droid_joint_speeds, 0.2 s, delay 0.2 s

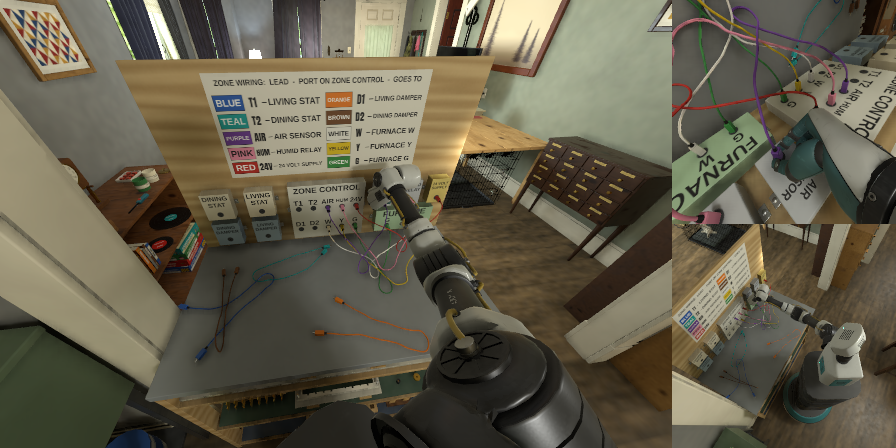R joints 36 47 65 44 -70 -103, 541 -656 1048, 41 -68 -61, 46 73 -50, 7, tips 15 27 125, 17 53 126, 6 45 62, -10 43 55, -22 42 50. Torso joints 440. Base. Head -38 39. Camera 60 -59 1554, 61 -47 -63, -61 -79 0

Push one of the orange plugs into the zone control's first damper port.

[-0.48, 0.30, 0.75, 0.22, -0.10, 0.54, 0.78, -0.001, 0.035, 0.002, 0.003, -0.021, 0.005, 0.000, 0.000, 0.006, 0.001, 0.006, 0.006, 0.000, -0.006, 0.004, 0.000, 0.000, 0.000, 0.00, 0.00, 0.00]
